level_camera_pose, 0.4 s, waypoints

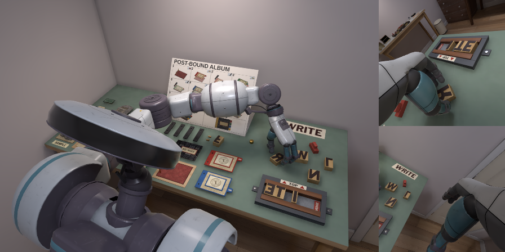R 548 517 466, 0 100 0, 50 0 87, 119, tips 21 -14 152, 30 130 154, 6 130 155. L 311 779 737, 0 100 0, -51 0 86, 50, tips 21 -23 153, 30 -94 154, 6 -93 154. Camera 817, -4 64 77, 100 6 0
R637629367500600500550500587119t500500500i500500500m500500500 L578695434500600500449500586050t500500500i500500500m500500500

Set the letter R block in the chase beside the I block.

L578698434500600499449500586038t500494500i500506500m500508500
